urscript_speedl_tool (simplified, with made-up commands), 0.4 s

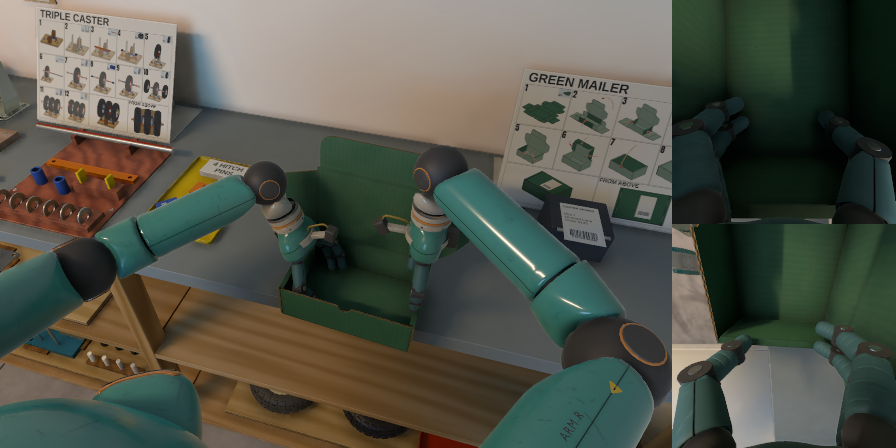R 151 600 497, 0 100 0, 21 0 98, 70, tips 0 -45 146, 12 43 147, -12 42 146. L -7 669 553, 42 90 -13, -40 5 -92, 80, tips 0 47 146, 12 -52 147, -12 -48 147. Base. Camera 1551, 1 68 73, 100 -2 0

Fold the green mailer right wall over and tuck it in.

right: speedl(in_tool([0.000, -0.012, -0.066, -0.01, -0.01, -0.06]), a=5)
right: rq_move(43)
right: set_thumb([0.000, -0.048, 0.000])
right: set_index([0.000, 0.037, 0.000])
right: set_middle([0.000, 0.056, -0.004])
left: speedl(in_tool([0.034, -0.002, -0.049, -0.03, -0.01, 0.05]), a=5)
left: rq_move(115)
left: set_thumb([0.000, -0.031, -0.002])
left: set_index([0.000, 0.022, 0.002])
left: set_middle([0.000, 0.021, 0.000])
set_base([0.000, 0.000, 0.000])
